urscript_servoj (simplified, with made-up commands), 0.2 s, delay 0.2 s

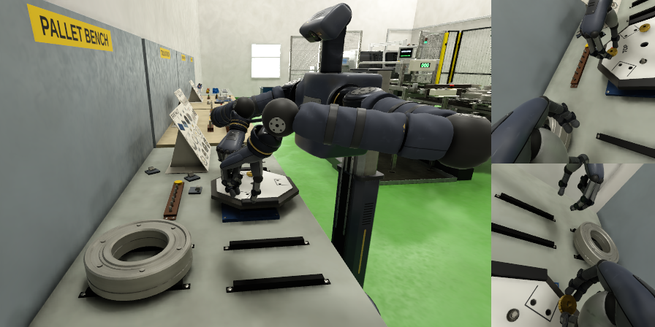R joints 71 21 -76 122 52 -79 45, 404 67 132, 1 0 -100, 62 79 1, 23, tips 15 28 124, 24 66 126, 6 65 125, -10 42 56, -22 42 51. L joints 75 85 -69 117 106 -61 -26, 440 310 173, 0 0 -100, -58 82 0, 39, tips 15 -20 125, 23 -74 126, 6 -74 126, -10 -40 66, -21 -39 59. Torso joints 694. Base. Camera 603 918 463, -25 -91 -32, -96 27 0
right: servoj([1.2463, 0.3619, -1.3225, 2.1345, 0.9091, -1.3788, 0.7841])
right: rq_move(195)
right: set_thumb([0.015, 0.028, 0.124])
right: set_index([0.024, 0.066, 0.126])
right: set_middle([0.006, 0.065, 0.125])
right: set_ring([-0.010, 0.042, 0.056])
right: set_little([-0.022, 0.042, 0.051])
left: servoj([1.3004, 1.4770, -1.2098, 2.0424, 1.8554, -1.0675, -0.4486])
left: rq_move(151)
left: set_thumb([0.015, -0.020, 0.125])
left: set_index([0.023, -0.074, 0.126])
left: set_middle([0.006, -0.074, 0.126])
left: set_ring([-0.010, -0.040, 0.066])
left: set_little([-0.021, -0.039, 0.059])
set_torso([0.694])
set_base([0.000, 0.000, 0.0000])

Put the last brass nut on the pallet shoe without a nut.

right: servoj([1.1909, 0.3307, -1.3860, 2.2597, 0.8603, -1.3851, 0.7937])
right: rq_move(234)
right: set_thumb([0.016, 0.043, 0.120])
right: set_index([0.023, 0.057, 0.123])
right: set_middle([0.006, 0.058, 0.122])
right: set_ring([-0.011, 0.043, 0.056])
left: servoj([1.3003, 1.4761, -1.2100, 2.0429, 1.8535, -1.0674, -0.4471])
left: rq_move(150)
left: set_thumb([0.015, -0.019, 0.125])
left: set_index([0.023, -0.075, 0.126])
left: set_middle([0.007, -0.074, 0.126])
